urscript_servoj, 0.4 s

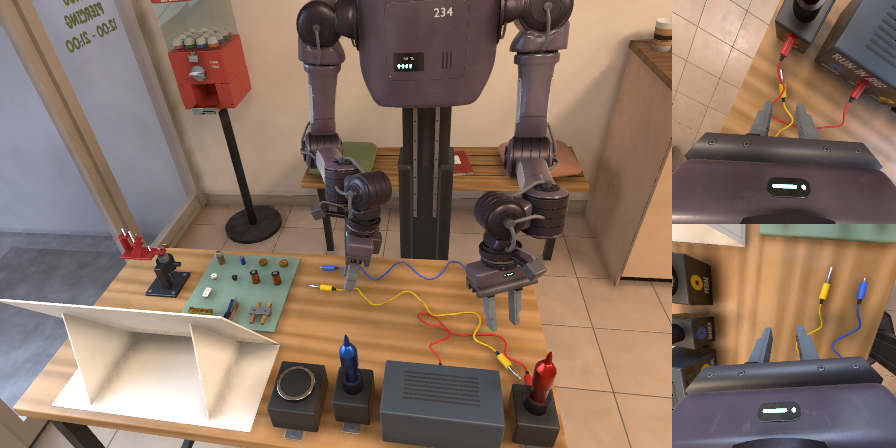R joints 4 7 -21 107 -29 -106 128, 446 -140 106, 15 -24 -96, -97 -20 -10, 34. L joints 16 1 -4 90 -70 -96 98, 527 157 102, 25 11 -96, 41 -91 0, 34. Torso joints 861. Base. Camera 1110 28 772, -77 -21 -61, -18 98 -11
servoj([0.0695, 0.1234, -0.3613, 1.8625, -0.5126, -1.8573, 2.2350]) # right
rq_move(177) # right
servoj([0.2839, 0.0108, -0.0751, 1.5716, -1.2216, -1.6780, 1.7055]) # left
rq_move(177) # left
set_torso([0.861])
set_base([0.000, 0.000, 0.0000])

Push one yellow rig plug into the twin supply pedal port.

servoj([-0.0353, 0.1628, -0.2878, 1.9397, -0.4440, -1.8740, 2.3976]) # right
servoj([0.2541, 0.0738, -0.1879, 1.5809, -1.1440, -1.6363, 1.8391]) # left
